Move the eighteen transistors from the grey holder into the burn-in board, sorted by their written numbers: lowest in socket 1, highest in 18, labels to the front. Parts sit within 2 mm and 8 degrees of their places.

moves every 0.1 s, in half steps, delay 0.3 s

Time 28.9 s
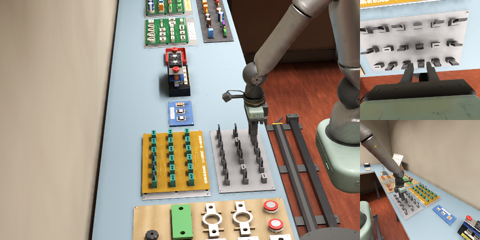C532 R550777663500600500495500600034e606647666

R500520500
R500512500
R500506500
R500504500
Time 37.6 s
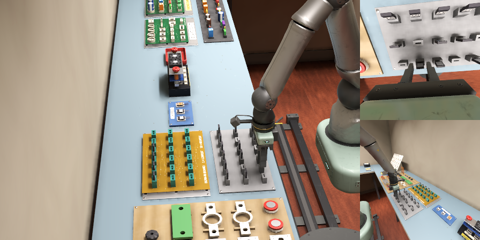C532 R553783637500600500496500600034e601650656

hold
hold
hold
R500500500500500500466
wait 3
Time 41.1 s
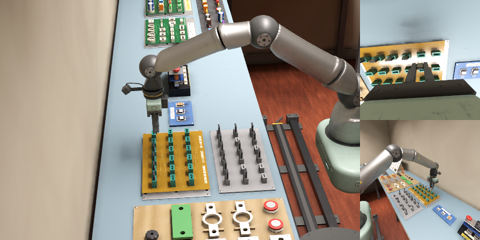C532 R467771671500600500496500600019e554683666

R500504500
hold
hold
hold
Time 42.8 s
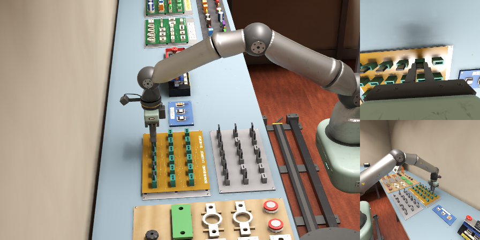C532 R465781672500600500496500600019e550689667

hold
hold
R500490500
R500474500
R503466499
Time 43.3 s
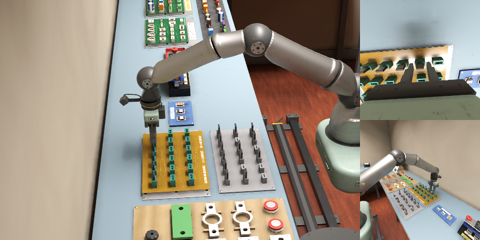C532 R465781672500600500496500600034e549690667

R510470497
R526482493
R550492487
R572496481
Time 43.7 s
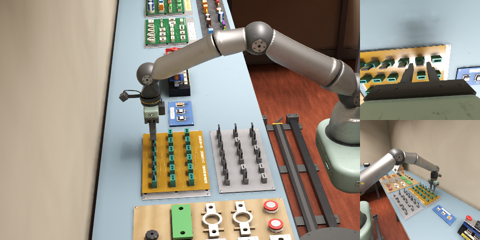C532 R466776672500600500496500600034e551686666

R588498478
R597500476
R600500474
R597498476
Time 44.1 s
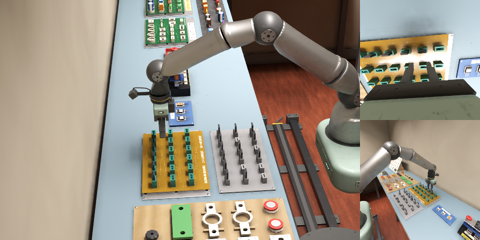C532 R478774669500600500496500600034e561674664

R597500476
R598500474
R598500474
R597500476
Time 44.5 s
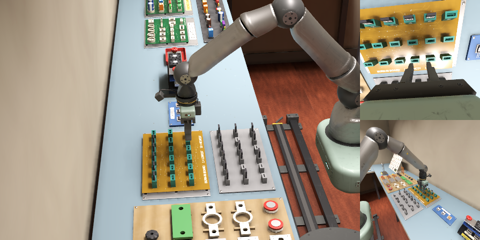C532 R500774663500600500496500600034e576662662

R599500476
R598498474
R597498476
R593502476
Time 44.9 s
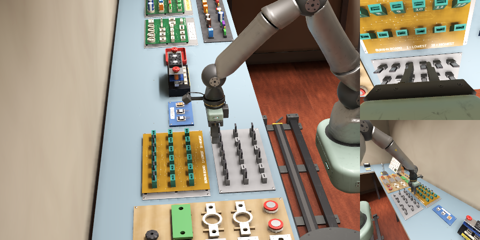C532 R522774658500600500496500600034e590653661

R583508479
R567516483
R546522488
R526526493
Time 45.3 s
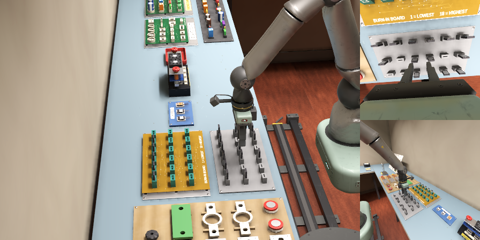C532 R543774652500600500495500600034e604648662

R514528497
R505524498
R501518498
R500514500
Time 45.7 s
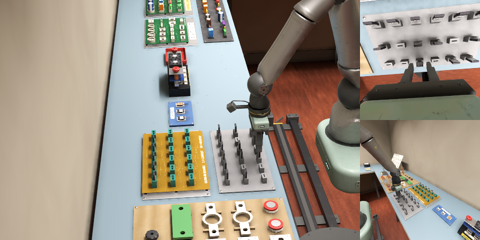C532 R552779650500600501496499600034e604648661

R499508502
hold
hold
hold
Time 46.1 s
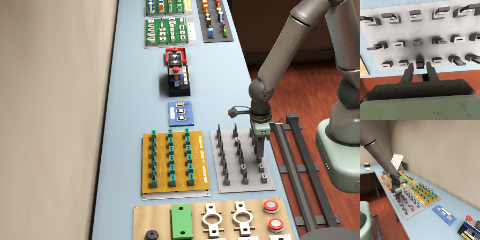C532 R552783650500600500496500600034e601649660

R500500500500500500466
hold
hold
hold
R500494500
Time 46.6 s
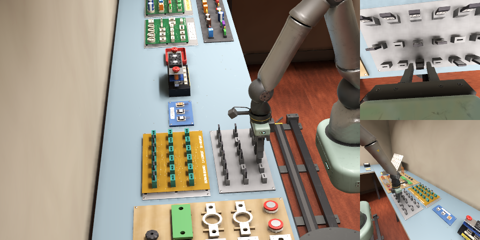C532 R552783650500600500496500600019e601649660

R500480500
R500462500
R500448500
R493448502
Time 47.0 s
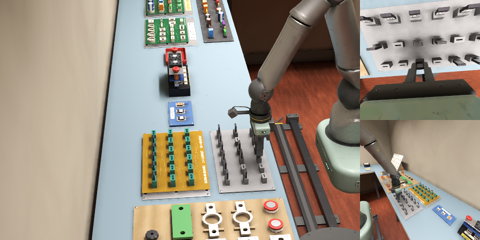C532 R552781650500600500496500600019e603649661

R480458507
R459472516
R436484527
R419494533
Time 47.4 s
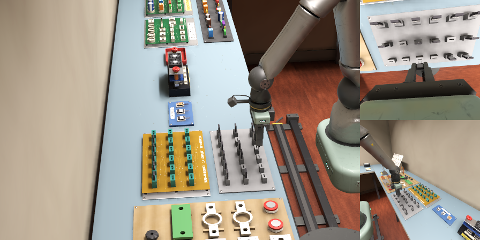C532 R550771651500600500496500600019e611646664

R409500536
R406500539
R404500538
R406500539
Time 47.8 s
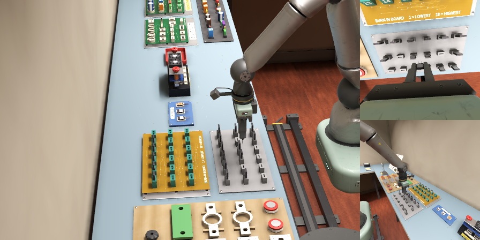C532 R533768657501600500496500600019e600649663

R406500539
R404500538
R404502538e433542502
R406502539
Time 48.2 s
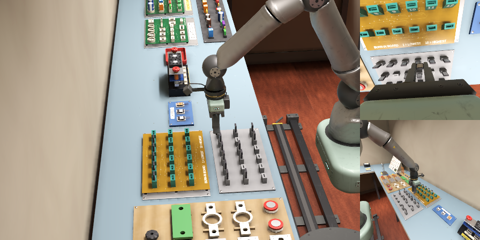C532 R512768666501600500496500600019e585656664

R406500537
R406500539
R404500538
R409502536
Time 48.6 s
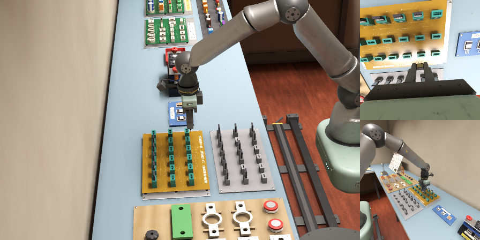C532 R491768674501600500496500600019e570666666

R419506531
R436510527
R455516517
R472516511
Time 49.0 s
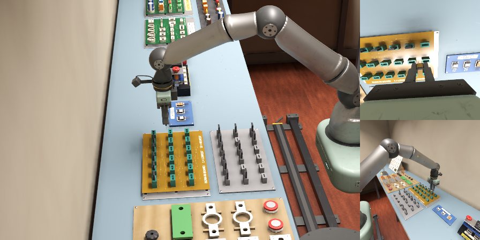C532 R472769682501600500496500600019e556680670

R485514505
R495510502
R500506500
hold
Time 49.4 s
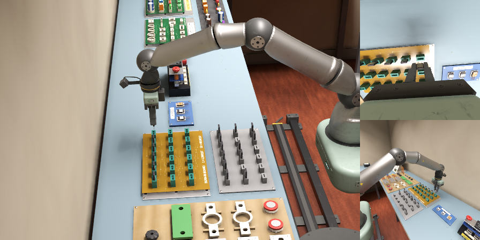C532 R465772685501600500496500600019e550688672

R500500500
hold
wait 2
R500510500
R500520500
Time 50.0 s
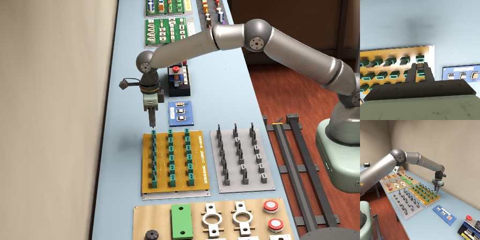C532 R464773685500600500496500600019e550688672

R500524500
R500522500
R500520500
R500516500
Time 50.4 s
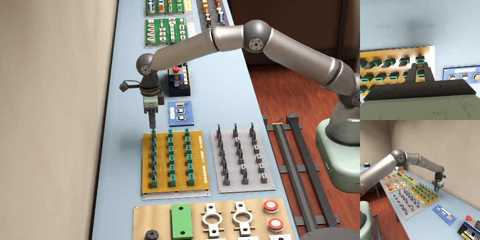C532 R464777685500600500496500600019e549690672

R500510500
R500508500
hold
R500506500
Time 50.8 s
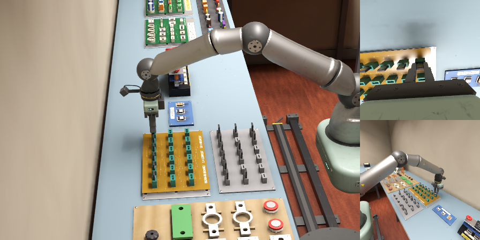C532 R464780685500600500496500600019e549691672

hold
hold
hold
hold
R500498500
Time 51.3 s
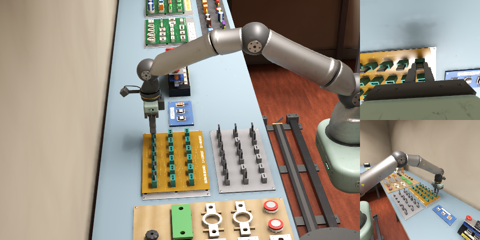C532 R464781685500600500496500600019e548691672

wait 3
R500498500500500500515
hold
R500500500
hold
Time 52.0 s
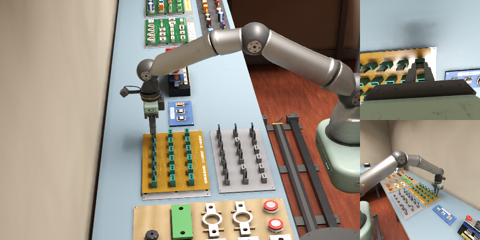C532 R464781685500600500496500600019e548691672

R500492500
R500474500
R503466499
R507472494
R518484481
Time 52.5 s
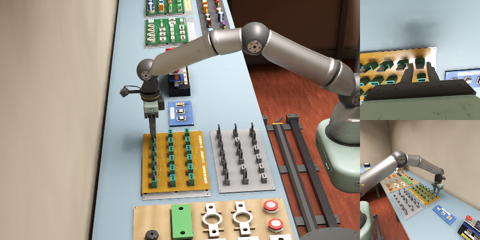C532 R464779685500600500496500600034e549690672

R535492464
R551498447
R561498436
R565500431
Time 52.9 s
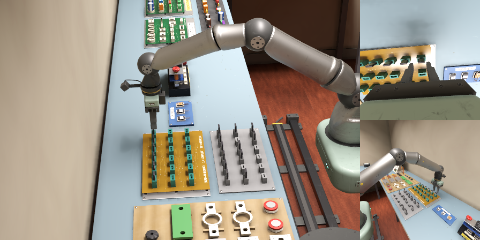C532 R467774682500600500496500600034e553684670

R566500429
R567500427
R568498430
R568500430
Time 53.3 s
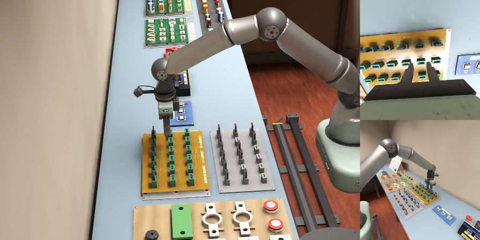C532 R481774668500600501496499600034e563673662

R568500430
R566500429
R566500429
R569500428
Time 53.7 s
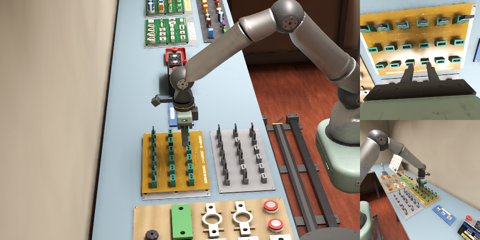C532 R496774652500600500496500600034e573665656

R569500428
R562502434
R557508441
R545514451
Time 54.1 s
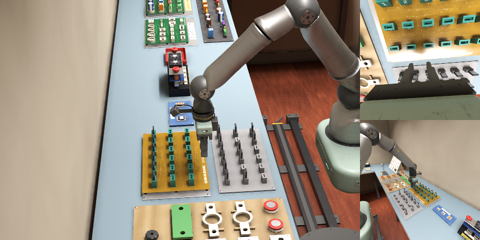C532 R511774637500600501496499600034e582660651

R533522465
R518526481
R510528491
R503526497
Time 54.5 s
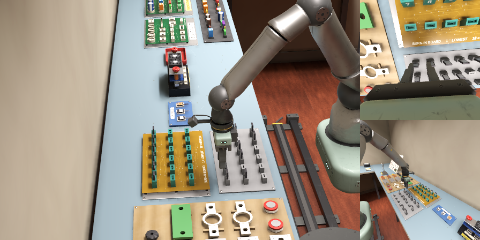C532 R522776625500600501496499600034e587658647

R500520500
R498512499
R500508500
hold
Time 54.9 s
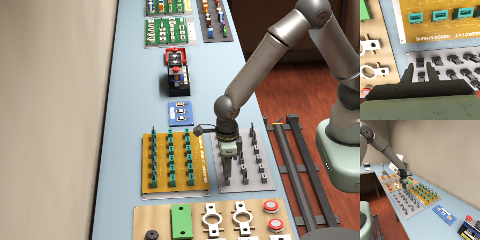C532 R524781623500600501496499600034e585660645

hold
hold
R500500500500500500466
hold
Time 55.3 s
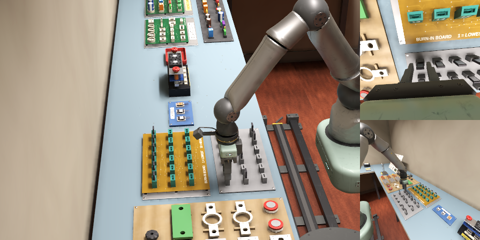C532 R524783623500600500496500600034e584660645

hold
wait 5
R500492500
R500478500
R500462500
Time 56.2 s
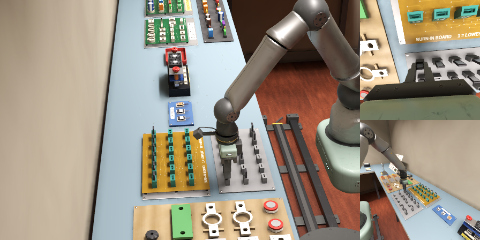C532 R524783623500600500496500600019e584660645

R498448499
R492448499
R481458499
R461472500
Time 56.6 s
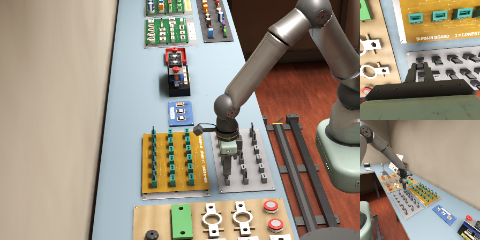C532 R524777623500600500496500600019e588657647

R442486499e473518487
R426496497
R417498494
R412500496
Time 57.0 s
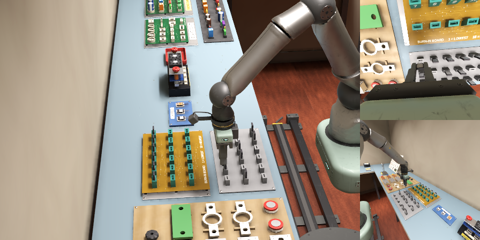C532 R518769623500600500496500600019e586659647

R412502496
R415504497
R424506496
R441510497
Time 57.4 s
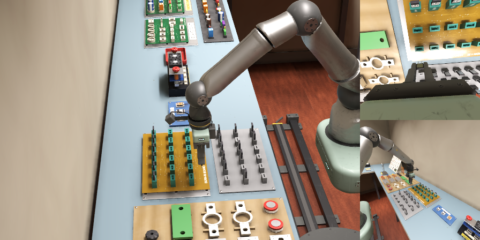C532 R499768622501600501496499600019e573668644

R458514499
R475516499
R487516499
R496510499
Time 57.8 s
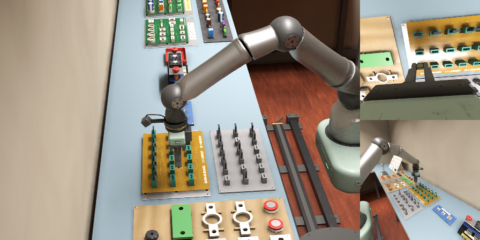C532 R484770621501600501496499600019e564677642

R500506500
hold
hold
hold
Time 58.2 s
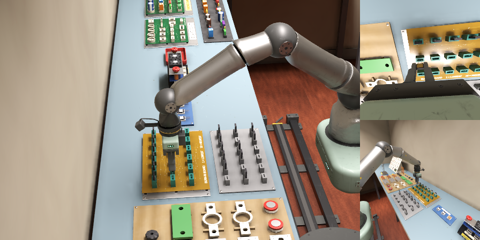C532 R482773621500600500496500600019e562679642

R500510500
R498520499
R498524499
R500522500
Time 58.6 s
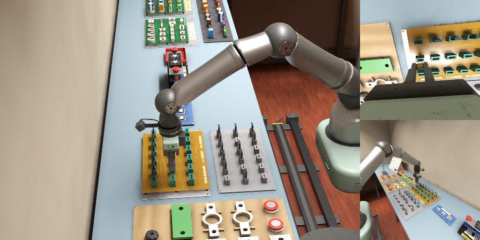C532 R482774621500600500496500600019e562679642

R500520500
R500516500
R500510500
R500506500
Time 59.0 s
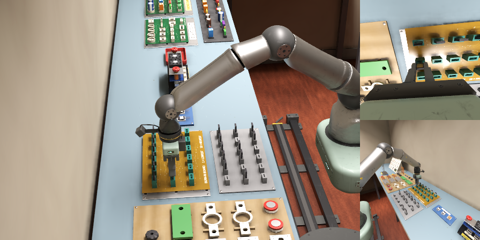C532 R482778621500600500496500600019e561681642

R500506500
hold
R500500500
hold
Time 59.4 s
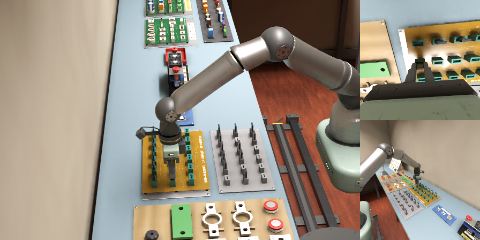C532 R482781621500600500496500600019e560682641

R500500500500500500515
hold
hold
hold
R500496500
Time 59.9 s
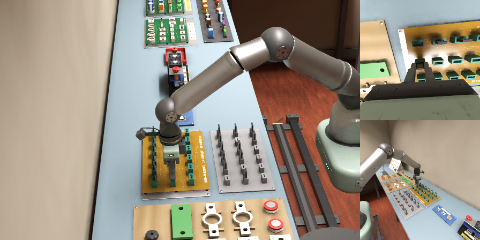C532 R482781621500600500496500600034e560682641

R500482500
R500468500
R506468502
R515476506
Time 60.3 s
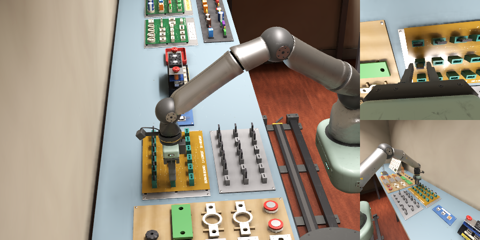C532 R482780621500600500496500600034e560682641

R538488513
R560494521
R579498528
R588498532
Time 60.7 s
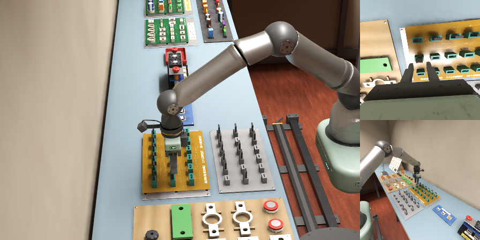C532 R486774622500600500496500600034e565676643

R594498534
R594500534
R587506531
R573512526
